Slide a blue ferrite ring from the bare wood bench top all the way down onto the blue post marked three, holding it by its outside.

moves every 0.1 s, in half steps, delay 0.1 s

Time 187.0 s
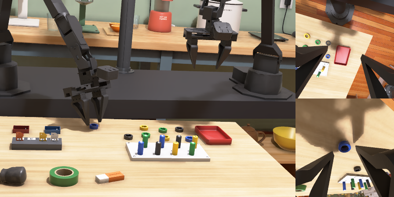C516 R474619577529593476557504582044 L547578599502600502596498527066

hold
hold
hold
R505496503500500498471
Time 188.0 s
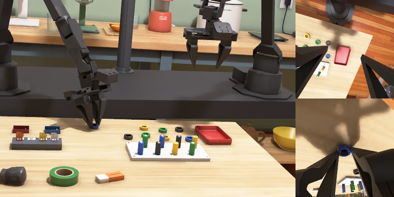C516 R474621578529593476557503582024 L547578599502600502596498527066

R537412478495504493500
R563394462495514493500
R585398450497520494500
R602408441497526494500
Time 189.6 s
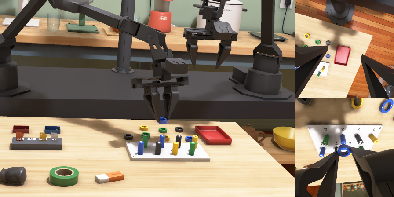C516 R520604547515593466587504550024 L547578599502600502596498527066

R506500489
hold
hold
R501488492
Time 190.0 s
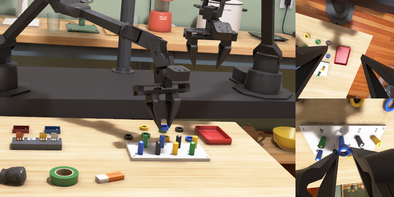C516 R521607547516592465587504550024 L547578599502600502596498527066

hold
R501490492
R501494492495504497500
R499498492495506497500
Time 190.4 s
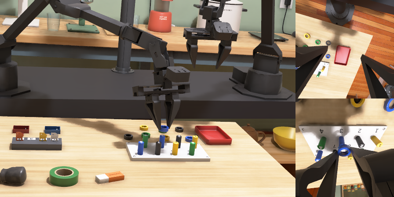C516 R521607547516592465587504550024 L547578599502600502596498527066

R497502492496506499500
R499502494496504499500
R501500494
R507496495
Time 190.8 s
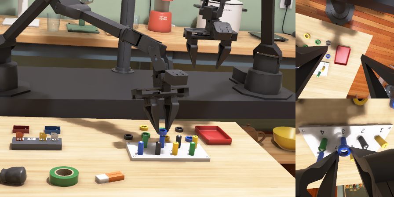C516 R520609546515592464588505547024 L547578599502600502596498527066

R511490494497500494500
R513488494
R513486494
R511484494497502494500
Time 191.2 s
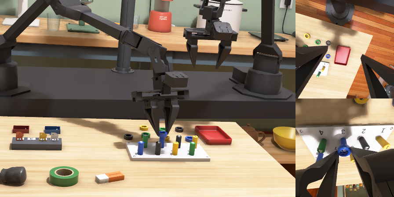C516 R520611545515592463588505548024 L547578599502600502596498527066

hold
hold
R509484494499500496500
R505492491504500499500
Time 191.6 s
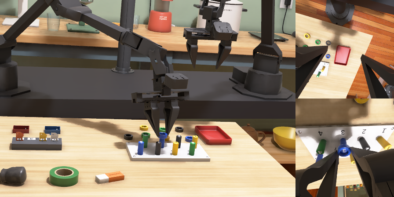C516 R520611545515592463588505547024 L547578599502600502596498527066

R505500491508500501500
R507506491
R507512493504502499500
R506516497
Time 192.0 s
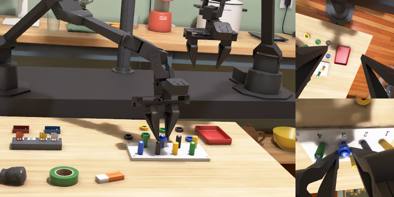C516 R520614545513594467588505547024 L547577599502600502596498527066

R506514499500500498500
R504508499
R504502499
hold
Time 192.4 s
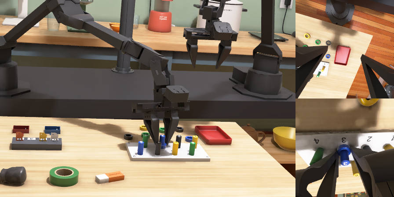C516 R520618545512594467588505547024 L547577599502600502596498527066

hold
R502496500500500498510
R502496500500500498507
hold
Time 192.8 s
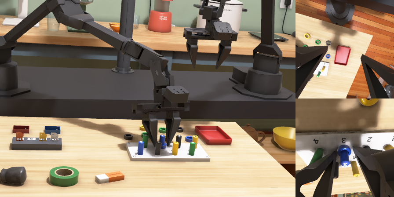C516 R520618545512594467588505547034 L547577599502600502596498527066

R502494500
R502486500
R506454497497502496500
R510416496497500492500
R510376498
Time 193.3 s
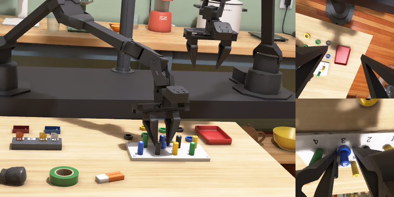C516 R520618546512594468588505547031 L547577599502600502596498527066

R511340502494500489500
R498324512494500489500
R478336526
R458358539
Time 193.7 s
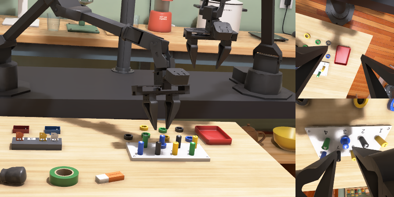C516 R518605546511594468588506546031 L547577599502600502596498527066

R442384546
R442408542
R449426535
R467442521
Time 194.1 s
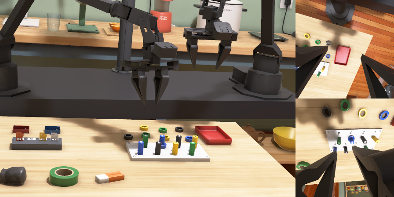C516 R509592552512594468588505547031 L547577599502600502596498527066

hold
hold
R503460504
R505460503494500491500
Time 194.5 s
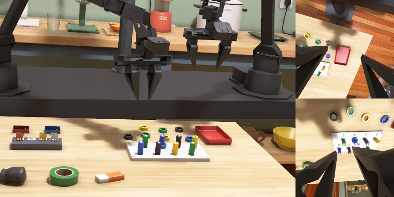C516 R506591554511594468588505547031 L547577599502600502596498527066

hold
hold
hold
hold
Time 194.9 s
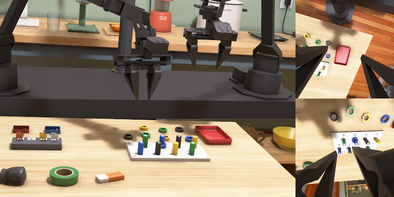C516 R506591554512594468588505547031 L547577599502600502596498527066

hold
hold
hold
hold
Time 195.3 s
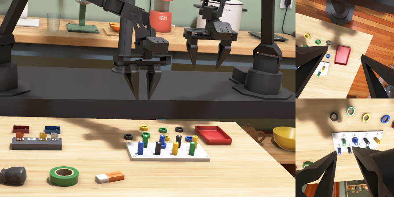C516 R506591554512594468588505547031 L547577599502600502596498527066

hold
hold
hold
hold
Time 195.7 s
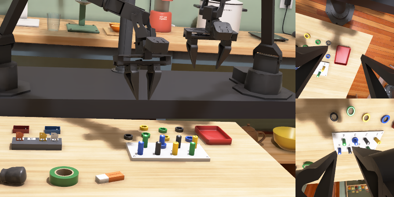C516 R506591554512594468588505547031 L547577599502600502596498527066

done
